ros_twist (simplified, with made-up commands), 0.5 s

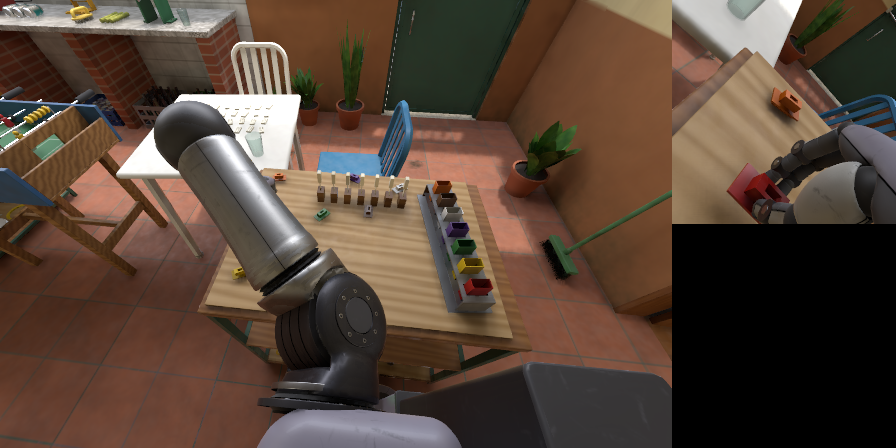R 327 -613 833, 0 0 -100, -20 -98 0, 9, tips 13 27 104, 20 49 105, 5 49 105, -8 34 52. Base. Head -85 52. Camera 57 -78 1419, 5 -61 -79, -100 -9 0

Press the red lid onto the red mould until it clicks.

twist: {linear: {x: -0.129, y: 0.016, z: 0.096}, angular: {x: 0.00, y: -0.01, z: -0.68}}
gripper: {position: 0.000}
thumb: {thumb_x: 0.000, thumb_y: 0.000, thumb_z: 0.000}
index: {index_x: 0.000, index_y: 0.000, index_z: 0.000}
middle: {middle_x: 0.000, middle_y: 0.000, middle_z: 0.000}
ring: {ring_x: 0.000, ring_y: 0.002, ring_z: -0.007}
cmd_vel: {linear: {x: 0.000, y: 0.000}, angular: {z: 0.000}}
head: {pan: 0.00, tilt: 0.00}
